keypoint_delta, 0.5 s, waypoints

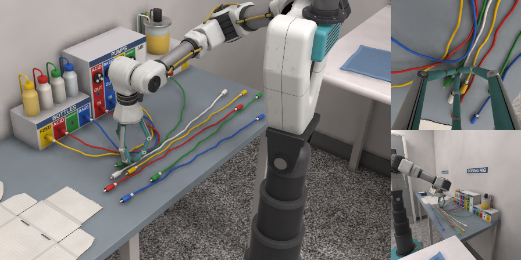R -162 1000 1342, 1 100 0, 67 0 -74, 10, tips 0 -6 201, 11 8 199, -10 9 200. Base. Camera 1795, 2 55 83, 100 -3 0

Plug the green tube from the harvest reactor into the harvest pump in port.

R513471485505500492492501506t500507497i493495498m507493497 B500500500
